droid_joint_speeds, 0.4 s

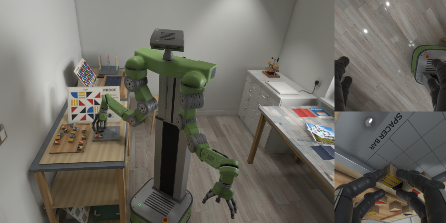R joints 94 -36 59 81 159 129 -39, 162 -512 49, 42 -4 -91, 10 99 0, 18, tips 18 -17 147, 18 17 147, -18 17 146, -18 -17 146. L joints 52 -12 75 49 119 149 157, 346 532 141, 0 0 -100, 0 -100 0, 126, tips 18 74 147, 18 -74 147, -18 -74 147, -18 74 147. Torso joints 727. Base. Camera 1140 673 1094, -74 -44 -50, -53 84 5

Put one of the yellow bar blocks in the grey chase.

[-0.09, -0.05, 0.15, 0.05, -0.19, 0.18, -0.02, 0.83, 0.001, -0.005, 0.001, 0.000, 0.006, 0.000, 0.000, 0.006, 0.000, 0.000, -0.006, 0.000, 0.00, 0.00, 0.00, 0.00, 0.00, 0.00, 0.00, 0.00, 0.000, 0.000, 0.000, 0.000, 0.000, 0.000, 0.000, 0.000, 0.000, 0.000, 0.000, 0.000, 0.000, 0.000, 0.000, 0.000]
